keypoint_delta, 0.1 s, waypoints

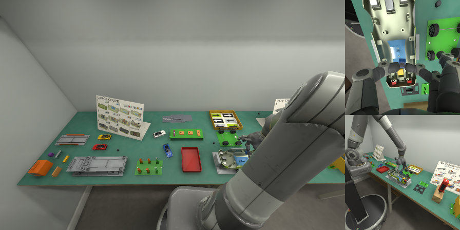R 480 682 347, 0 100 3, 15 -3 99, 10, tips 0 -18 158, 30 95 176, 0 15 160, -30 98 175. Base. Camera 812, 0 71 70, 100 0 0

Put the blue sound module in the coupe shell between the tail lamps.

R561503494504499510497499490t500506496i500500500m500491495r500500500 B500500500
